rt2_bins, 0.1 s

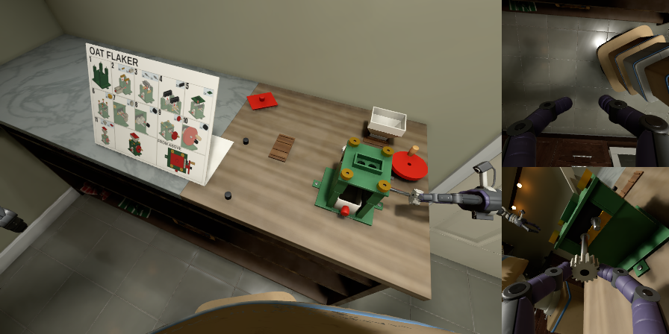R 296 -430 105, 27 95 -15, 43 -26 -87, 25, tips 0 -22 145, 0 20 146. L 270 332 256, 0 0 -100, -41 -91 0, 30, tips 0 24 146, 0 -23 146. Base. Camera 89 -11 571, 59 -7 -80, -13 -99 0

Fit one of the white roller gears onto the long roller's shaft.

0 129 129 128 128 128 128 235 128 128 128 128 128 128 128 128 128 128 128 128 195 128 128 128 128 128 128 128 128 128
